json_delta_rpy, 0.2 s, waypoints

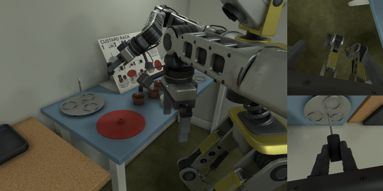R 512 -112 209, 75 -15 -64, 20 98 0, 21. L 309 210 171, 0 0 -100, 18 -98 0, 110. Base. Camera 392 617 463, -1 -89 -46, -100 1 0

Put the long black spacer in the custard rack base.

{"right": {"position": {"x": 0.4, "y": -0.2, "z": -0.1}, "grip": 0.13}, "left": {"position": {"x": 0.4, "y": -0.1, "z": -0.1}}, "base": {"forward": 18.4, "left": 0.0, "turn_left": -0.7}}
